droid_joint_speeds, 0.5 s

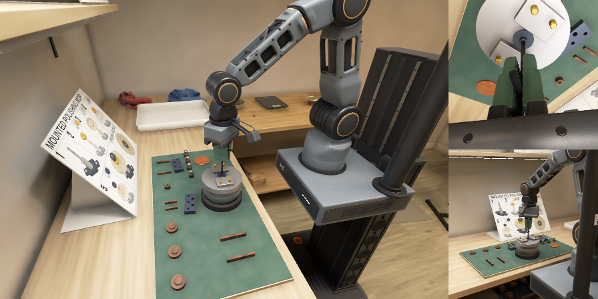R joints -7 9 120 0 52 -129, 427 44 170, -1 0 -100, 70 72 0, 5. Torso joints 532. Base. Camera 552 580 526, -20 -83 -52, -97 22 2

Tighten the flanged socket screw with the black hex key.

[0.00, 0.00, 0.00, 0.01, 0.00, 2.03, 1.00, 0.000, 0.000, 0.000, 0.000]
